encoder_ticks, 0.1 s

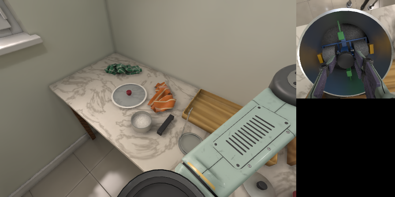R joints 36 111 81 90 68 99 87, 281 -518 993, -1 1 -100, 59 81 0, 49. Torso joints 619. Base. Camera 234 19 1349, 67 17 -73, 24 -97 0
2454,3309,2966,3068,2826,3175,3040,49,619,0,0,2048

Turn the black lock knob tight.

2447,3337,2993,3071,2799,3144,2703,49,620,0,0,2048
